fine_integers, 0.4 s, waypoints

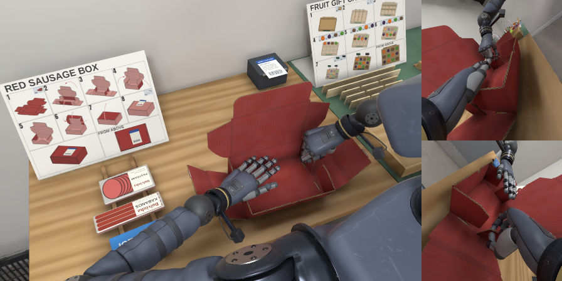R 453 -142 40, 25 9 -96, 4 99 10, 0, tips 18 38 105, 19 52 108, 7 45 63, -10 43 56, -22 42 51. L 416 55 28, 26 -44 -86, -28 82 -50, 29, tips 55 -104 74, 26 -144 97, 4 -153 102, -18 -145 97, -40 -123 85. Base. Camera -54 317 832, 65 -20 -74, -34 -94 -4
45272,-14238,3960,772,28874,1435,0,1762,3805,10498,1915,5180,10836,678,4536,6273,-1005,4320,5562,-2184,4177,5119,41551,5469,2807,-5082,28231,-7313,2949,5537,-10408,7422,2646,-14387,9670,437,-15327,10241,-1760,-14481,9736,-3981,-12294,8514,0,0,0

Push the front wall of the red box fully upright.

45422,-14350,3550,762,28915,1395,59,2070,5596,9347,2307,3350,9449,679,4455,6274,-1018,4350,5533,-2147,4175,5128,43037,5412,622,-6213,30303,-7033,2948,5544,-10409,7418,2650,-14385,9674,442,-15339,10227,-1786,-14412,9791,-4003,-12267,8529,18,1,-1
